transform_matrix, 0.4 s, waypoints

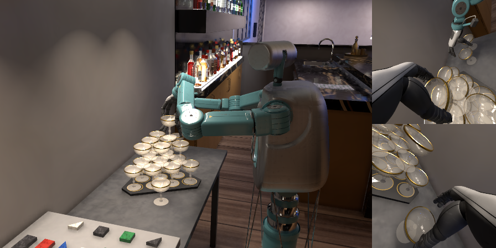R 655 -284 140, 0 0 -100, 87 50 0, 96, tips 15 -9 124, 21 103 125, 4 103 126. L 562 -5 337, 9 9 -99, -79 61 -2, 78, tips 15 -1 125, 21 -93 126, 4 -95 125. Base. Camera 81 1377 783, 27 -91 -31, -96 -28 1
right matrix: -0.496 0.868 0.003 0.655 0.868 0.496 0.001 -0.284 0.000 0.003 -1.000 0.140; gripper: 0.096; thumb: 0.015 -0.009 0.124; index: 0.021 0.103 0.125; middle: 0.004 0.103 0.126
left matrix: -0.601 -0.794 0.089 0.562 -0.789 0.608 0.091 -0.005 -0.127 -0.015 -0.992 0.337; gripper: 0.078; thumb: 0.015 -0.001 0.125; index: 0.021 -0.093 0.126; middle: 0.004 -0.095 0.125
base: 0.000 0.000 0.000

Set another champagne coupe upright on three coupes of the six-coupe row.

right matrix: -0.503 0.864 -0.001 0.655 0.864 0.503 0.004 -0.285 0.003 0.001 -1.000 0.125
left matrix: -0.602 -0.794 0.088 0.562 -0.788 0.608 0.094 -0.005 -0.128 -0.012 -0.992 0.326; gripper: 0.064; thumb: 0.015 -0.014 0.125; index: 0.021 -0.086 0.127; middle: 0.004 -0.089 0.125
base: 0.001 0.000 0.000
